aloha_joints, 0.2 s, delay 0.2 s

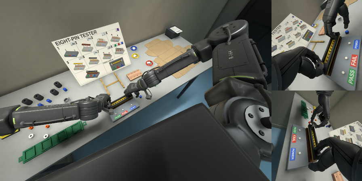R joints 94 52 -134 125 33 -23 45, 385 -123 885, 1 1 -100, 50 87 2, 42, tips 13 12 104, 20 67 105, 5 66 105, -8 34 55, -18 33 50. L joints 76 35 -112 128 23 -68 87, 387 30 898, -1 0 -100, -90 43 1, 19, tips 12 -22 104, 21 -54 106, 6 -54 105, -8 -36 47, -18 -35 43. Torso joints 780. Base. Camera 113 -28 1435, 47 -21 -86, -40 -92 0
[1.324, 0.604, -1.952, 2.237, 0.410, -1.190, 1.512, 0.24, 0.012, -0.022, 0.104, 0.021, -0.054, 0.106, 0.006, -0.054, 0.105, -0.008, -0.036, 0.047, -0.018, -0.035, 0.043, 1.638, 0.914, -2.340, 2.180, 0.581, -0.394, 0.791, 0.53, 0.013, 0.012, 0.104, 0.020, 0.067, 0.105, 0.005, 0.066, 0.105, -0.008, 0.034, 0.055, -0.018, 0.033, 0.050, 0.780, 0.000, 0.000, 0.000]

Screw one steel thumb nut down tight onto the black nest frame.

[1.314, 0.601, -1.955, 2.225, 0.399, -1.183, 1.512, 0.06, 0.015, -0.041, 0.098, 0.018, -0.043, 0.102, 0.005, -0.046, 0.102, -0.009, -0.035, 0.047, -0.018, -0.035, 0.043, 1.632, 0.897, -2.348, 2.165, 0.590, -0.396, 0.791, 0.56, 0.013, 0.012, 0.104, 0.020, 0.066, 0.105, 0.005, 0.074, 0.108, -0.008, 0.034, 0.055, -0.018, 0.033, 0.050, 0.780, 0.000, 0.000, 0.000]
